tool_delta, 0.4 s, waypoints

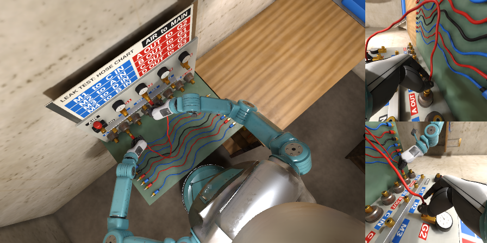R -126 973 317, -44 71 55, -79 0 -62, 11, tips 15 29 124, 15 65 125, 7 43 74. L -244 1169 198, -44 73 53, -77 0 -64, 0, tips 15 -35 124, 16 -56 126, 7 -43 74. Base. Camera 2104, 0 97 25, 100 0 0

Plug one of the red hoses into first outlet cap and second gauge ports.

R500500500500500500501t500500500i500500500m500500500 L490502503500500500500t502477492i504518491m500500497 B500500500
